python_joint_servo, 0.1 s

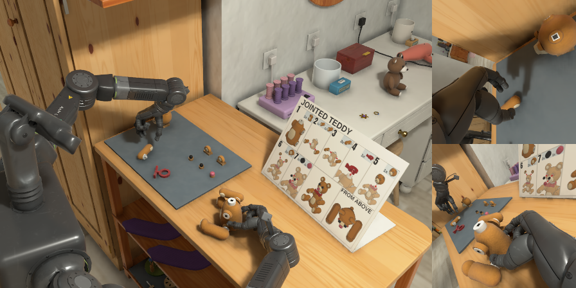R joints 61 25 -59 64 126 -53 -6, 549 16 42, -48 78 -40, 84 53 4, 31, tips 20 12 125, 15 72 125, 7 45 63, -10 43 56, -22 42 51. L joints 113 47 -125 64 91 -109 129, 478 492 72, -19 -13 -97, 53 -85 1, 43, tips 15 -17 125, 24 -76 126, 6 -76 126, -10 -40 66, -21 -39 60. Torso joints 213. Base. Camera 27 -764 1028, 40 69 -61, 86 -51 -1
right.servo_j([1.069, 0.440, -1.023, 1.120, 2.197, -0.924, -0.101])
right.gripper.move(0.031)
right.move_thumb(0.020, 0.012, 0.125)
right.move_index(0.015, 0.072, 0.125)
right.move_middle(0.007, 0.045, 0.063)
right.move_ring(-0.010, 0.043, 0.056)
right.move_little(-0.022, 0.042, 0.051)
left.servo_j([1.964, 0.814, -2.173, 1.122, 1.594, -1.901, 2.249])
left.gripper.move(0.043)
left.move_thumb(0.015, -0.017, 0.125)
left.move_index(0.024, -0.076, 0.126)
left.move_middle(0.006, -0.076, 0.126)
left.move_ring(-0.010, -0.040, 0.066)
left.move_little(-0.021, -0.039, 0.060)
torso.move(0.213)
base.move(0.000, 0.000, 0.000)

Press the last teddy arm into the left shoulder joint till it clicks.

right.servo_j([1.069, 0.440, -1.023, 1.120, 2.196, -0.924, -0.099])
right.gripper.move(0.016)
right.move_thumb(0.020, 0.033, 0.122)
right.move_index(0.018, 0.052, 0.120)
right.move_ring(-0.010, 0.044, 0.056)
left.servo_j([1.961, 0.811, -2.175, 1.117, 1.595, -1.906, 2.250])
left.move_thumb(0.016, -0.017, 0.125)
